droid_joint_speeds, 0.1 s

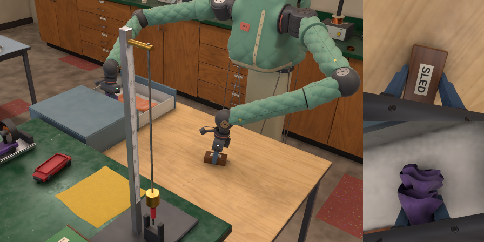R joints 54 69 -73 98 70 -67 29, 740 -529 31, 16 1 -99, 3 -100 0, 26. L joints 80 47 -106 101 79 -60 -9, 755 220 23, 5 -13 -99, -91 -42 0, 51. Torso joints 755. Base. Camera 1967 1014 1065, -66 -55 -51, -64 76 2

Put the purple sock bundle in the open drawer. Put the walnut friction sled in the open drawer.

[0.00, -0.01, 0.00, -0.01, 0.00, 0.00, 0.00, 0.79, 0.08, 0.03, 0.05, 0.10, 0.05, -0.11, 0.04, 0.62, 0.003, 0.000, 0.000, 0.00]
